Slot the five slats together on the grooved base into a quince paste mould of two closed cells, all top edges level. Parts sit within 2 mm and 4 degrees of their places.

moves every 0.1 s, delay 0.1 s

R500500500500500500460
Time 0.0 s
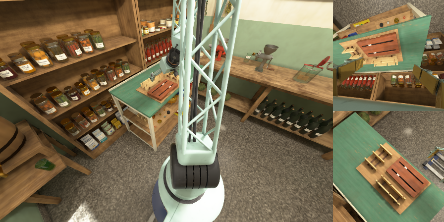C548 R492622454469578555414501449176e519454349

R497502505500498500460
R493504512501494499460
R488508522501489498460
R484510530502485497460
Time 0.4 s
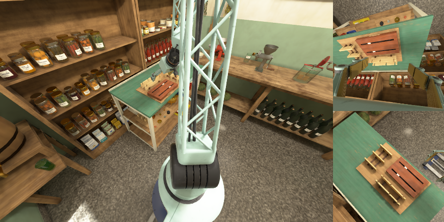C548 R490623457467578553417503444142e519455352

R482512535503481496460
R481512536503478495460
R482512535503477494460
R482512533503476493460
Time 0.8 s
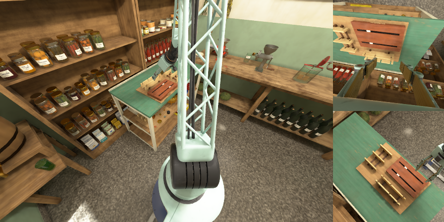C548 R482629472458580544438510422084e519463366

R483511532504476492460
R484510531504476490472
R484511530504477488500
R484511529504477487500
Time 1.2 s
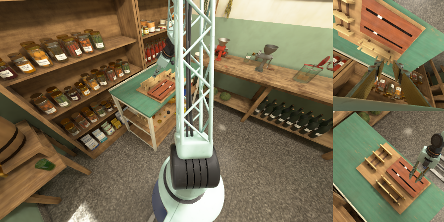C548 R475634486456585530473520406035e517473380

R484511529505477485500
R485512530505478484500
R484513529505479482500
R484513530506479481500
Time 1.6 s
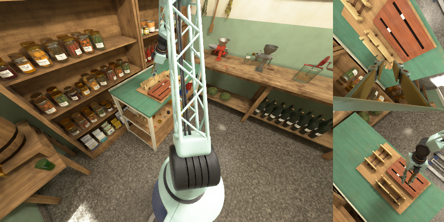C548 R469639499468592520513525404035e508484391

R483513530506480479500
R484514530507481478500
R483517531508481477500
R483517532509482476500
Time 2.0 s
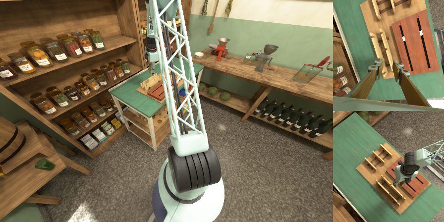C548 R462645512490598519550521416035e495495399

R482519534509483475500
R481522534510484475500
R484525529509487479500
R488525520508490483500
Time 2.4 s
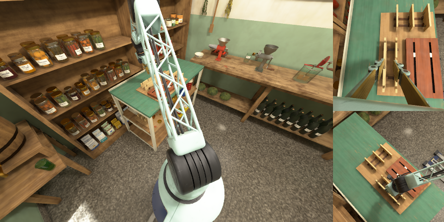C548 R455654526517594529575507434035e477511406

R494521511506494489500
R496516504
R500509500
hold
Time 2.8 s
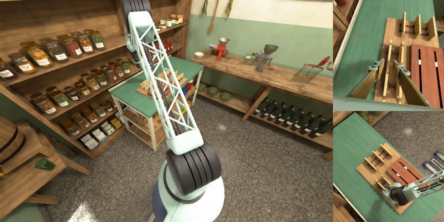C548 R453662531527590535580500440035e467521410

hold
hold
hold
R500508500500500499500
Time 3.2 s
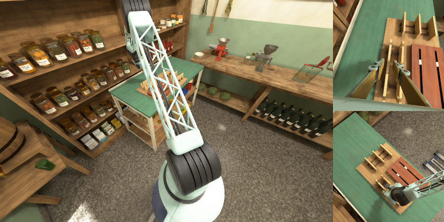C548 R452663530526590536580501440035e467521409

R500514500
R500520500
R501518499
R500515499
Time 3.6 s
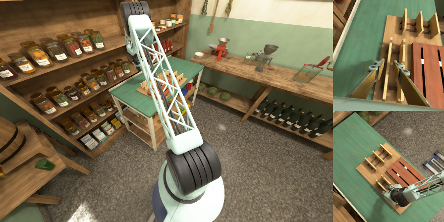C548 R453669531527589536580500440035e466524411

R500511500500499500466
R500505500
hold
hold
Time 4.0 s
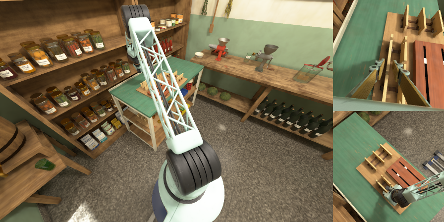C548 R453673530527589536580499440026e466527412

hold
hold
hold
hold
R500490500
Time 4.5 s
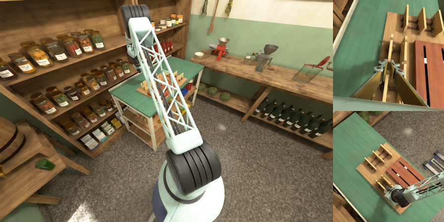C548 R453673530527589536580500440009e466527412

R500480500
R500469499
R503465498
R513462489
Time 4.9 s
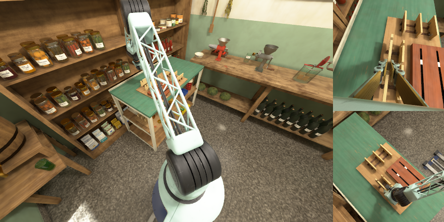C548 R453663530527589537581500441009e467522410

R524464480
R533476473
R539488468
R542497466
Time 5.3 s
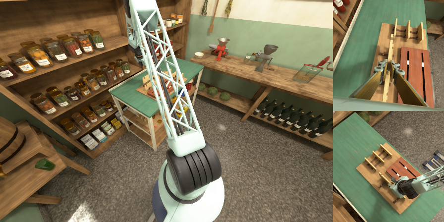C548 R464651521526589538581501441009e474506402

R541502466
R537512469
R530521475
R520527485
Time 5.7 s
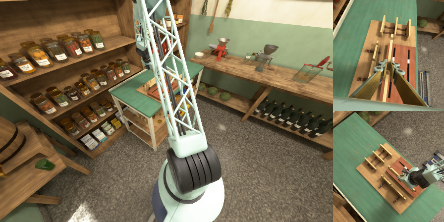C548 R480653507526589538581501441009e483495396

R509527493
R502521497
R500512499
R500505499
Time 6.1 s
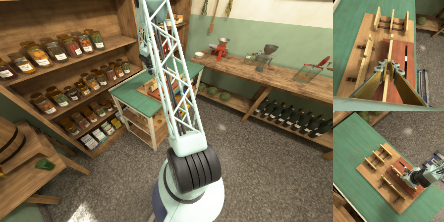C548 R484663504527589536580499440009e484498399

R500502500
hold
hold
hold
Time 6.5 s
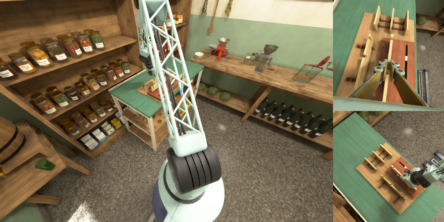C548 R484664504527589536580500441009e484499400

R500502500
R500504501
R500505501
R500505500
R500505500
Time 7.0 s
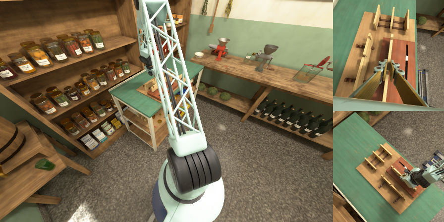C548 R484666504527589536580499440009e484500400

R500505500
R500505500
R501506500499500501500
hold
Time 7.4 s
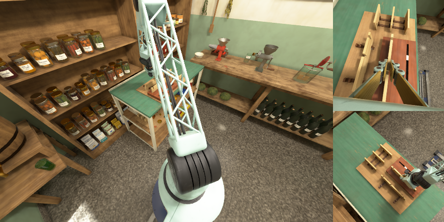C548 R484667504528589537580500440009e483501401

R501503501
R500500500
hold
hold
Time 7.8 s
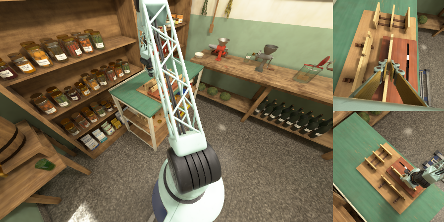C548 R484668504527589536580500440009e483502402

hold
hold
hold
R500500500500500500525
hold
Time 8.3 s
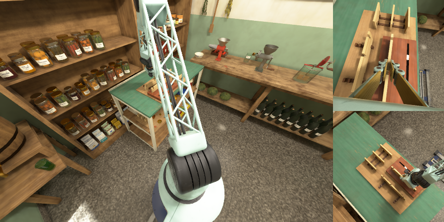C548 R484668504527589536580500440009e483502402

hold
hold
hold
hold
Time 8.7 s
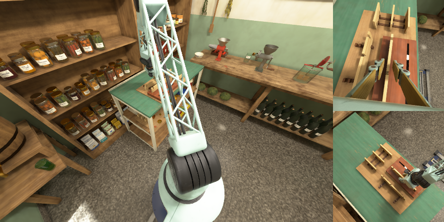C548 R484668504527589536580500440034e484502402

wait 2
R500491500
R500480500
R498471501
R494470504
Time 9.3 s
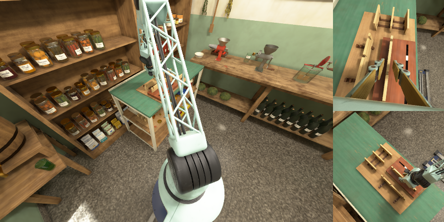C548 R484664504527589536580500440034e484499400

R481478514498500501500
R467488524497500501500
R459500530497500501500
R460504529498500501500
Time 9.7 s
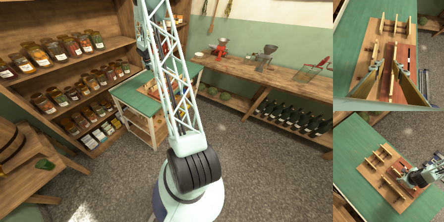C548 R476654510525591534580500440034e482498398

R471511521
R482520513500500501500
R492519507
R498513503
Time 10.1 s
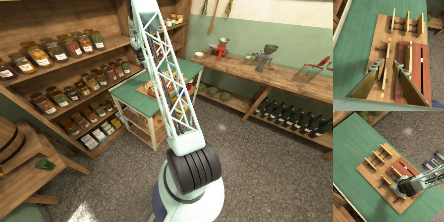C548 R463659519525592530580498440034e475510405

R500506499
R501502499
hold
hold
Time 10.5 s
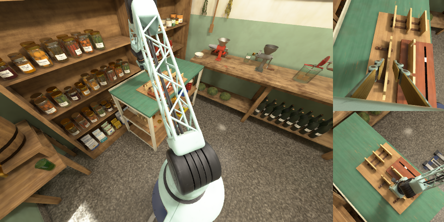C548 R463662519524592531580499440034e474511406

R500508500
R500515500
R501520501501500500500
R501520501
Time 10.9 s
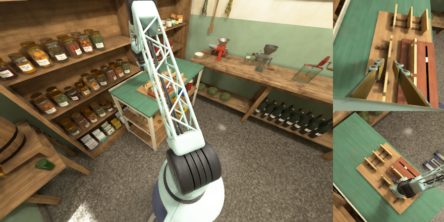C548 R463665519524592531580499440034e474513407

R500516500
R500511500500500501466
R500504499
R500501500
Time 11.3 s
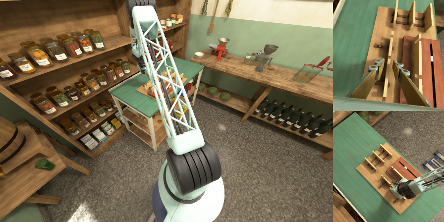C548 R463672519524592532580500440034e473517409

hold
hold
hold
hold
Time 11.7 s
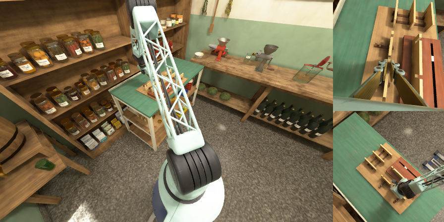C548 R463673519523592532580501440009e473517409

hold
R500489500
R500477500
R502464498
R505458497
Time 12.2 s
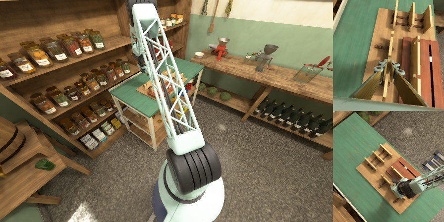C548 R463668519523592533580501440009e474514407

R515456490499498500500
R522460486499494500500
R521474486498485500500
R515488490497478500500
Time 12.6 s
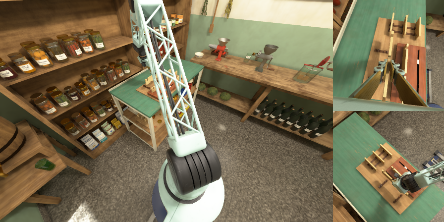C548 R469650516522591534583501444009e480500399

R511496494497476500500
R508497495497477501500
R507496495497478501500
R507498495497479501500
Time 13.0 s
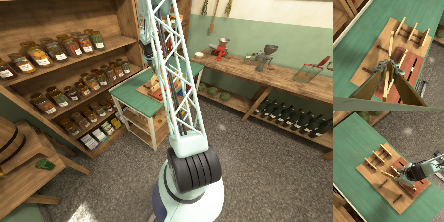C548 R474646512510593537597500475009e489491395

R507499495498480501500
R506498496498481501500
R506498496498481501500
R505500496498481501500
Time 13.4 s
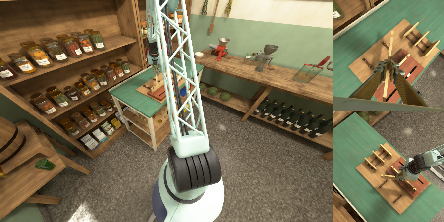C548 R477645510498594535600499506009e496488394

R506500496498480500500
R506499496499480500500
R506499496499478500500
R507499495499477500500
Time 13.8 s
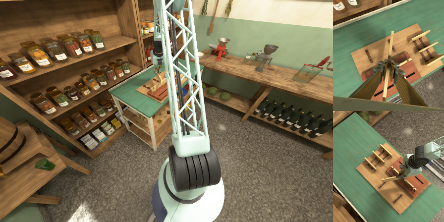C548 R479645508489594531594499535009e503488394

R507500495498475500500
R507501494498473500500
R508501494499471501500
R509500494500470501500
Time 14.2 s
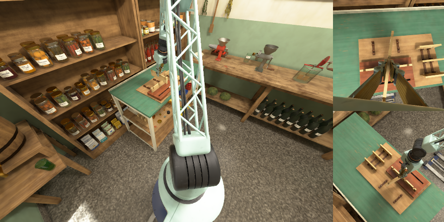C548 R482645506480595524574499567009e509489396

R510499494500468501500
R509500494499466501500
R510501493499465501500
R510502493500465502500
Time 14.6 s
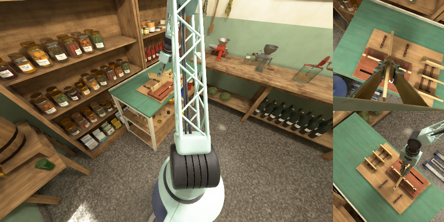C548 R486645503470595511534499594009e515493400

R511501492500465502500
R511502493499465502500
R511503492498465502500
R512505492498465502500
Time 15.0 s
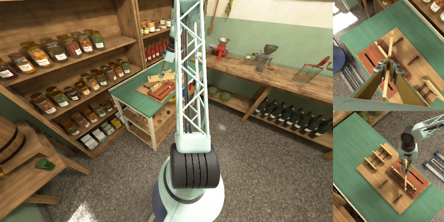C548 R490645500466594494481499598009e520501406

R513506492498465502500
R513506491498466502500
R516513489498472502500
R520522486498479501500
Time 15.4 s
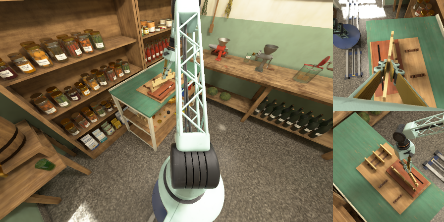C548 R496647496471593476434499575009e521511414

R518530488499488500500
R511532492
R505527497500499499500
R502518500
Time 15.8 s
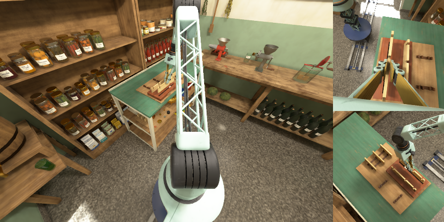C548 R503659492475592468420499560009e523518418

R500509500
hold
hold
hold
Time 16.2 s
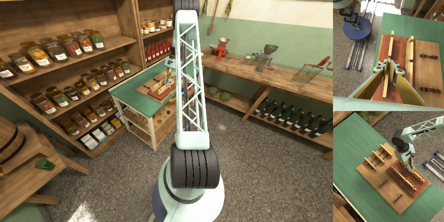C548 R503664491476592468420500560009e523521420

hold
R500501499
R499503499
R499505499499500499500
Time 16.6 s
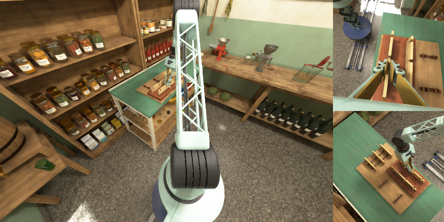C548 R503664491476592469420500560009e522521420

R499505500
R500505500500500500500
R501504500
R501504500
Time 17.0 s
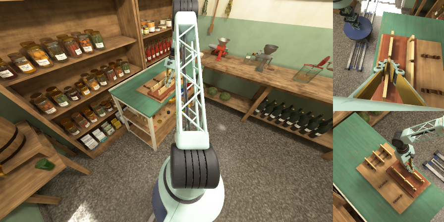C548 R503666491477592468420501560009e522523421

R500504500
R500503500
hold
hold
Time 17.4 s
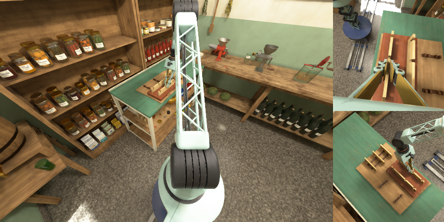C548 R503668491476592468420500560009e522523421

R500501500500500500525
hold
hold
hold
hold
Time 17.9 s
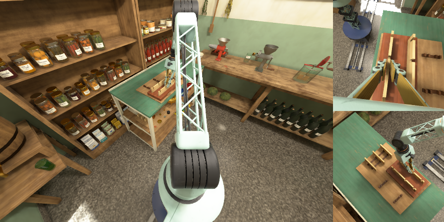C548 R503668491476592468420500560021e522523421

hold
hold
hold
R500489500
R500478500500501499500
